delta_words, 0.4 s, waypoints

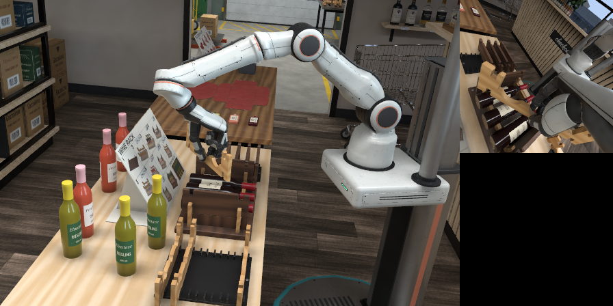R -35 656 1431, 1 100 0, 90 -1 44, 5, tips 20 54 176, 32 81 178, 8 81 177, -14 61 79, -31 59 72. Base. Camera 897, 3 41 91, 100 -6 0

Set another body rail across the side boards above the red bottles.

R left 22 down 15 away 51 tipaway 2 cw 25 tipright 1 close 5t504537483i496478491m499482491r499500500l501500500 B500500500
